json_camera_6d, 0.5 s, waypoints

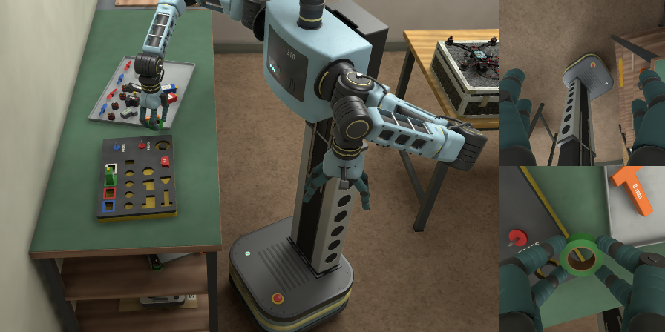R -309 -146 1752, -3 71 70, 34 -65 68, 28, tips 19 -23 131, 19 22 130, -19 22 131, -19 -23 131. L 195 65 1196, -3 72 70, -99 -12 9, 112, tips 19 66 131, 19 -66 131, -19 -66 131, -19 66 131. Base. Camera 2046, 3 -72 -70
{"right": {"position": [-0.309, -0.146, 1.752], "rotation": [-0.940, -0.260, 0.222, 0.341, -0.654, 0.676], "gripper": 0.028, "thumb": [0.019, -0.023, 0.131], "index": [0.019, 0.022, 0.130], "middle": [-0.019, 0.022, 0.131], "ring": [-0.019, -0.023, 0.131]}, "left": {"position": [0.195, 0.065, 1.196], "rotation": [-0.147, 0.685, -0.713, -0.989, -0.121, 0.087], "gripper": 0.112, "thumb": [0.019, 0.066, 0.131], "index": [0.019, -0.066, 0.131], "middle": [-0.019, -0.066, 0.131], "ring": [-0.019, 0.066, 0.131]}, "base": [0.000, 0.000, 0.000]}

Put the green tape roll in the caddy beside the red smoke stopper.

{"right": {"position": [-0.282, -0.088, 1.714], "rotation": [-0.928, -0.278, 0.248, 0.371, -0.638, 0.675], "gripper": 0.014, "thumb": [0.019, -0.019, 0.130], "index": [0.019, 0.014, 0.129], "middle": [-0.019, 0.014, 0.129], "ring": [-0.019, -0.015, 0.129]}, "left": {"position": [0.196, 0.066, 1.196], "rotation": [-0.146, 0.686, -0.713, -0.989, -0.121, 0.086], "gripper": 0.112, "thumb": [0.019, 0.066, 0.131], "index": [0.019, -0.066, 0.131], "middle": [-0.019, -0.066, 0.131], "ring": [-0.019, 0.066, 0.131]}, "base": [0.000, 0.000, 0.000]}
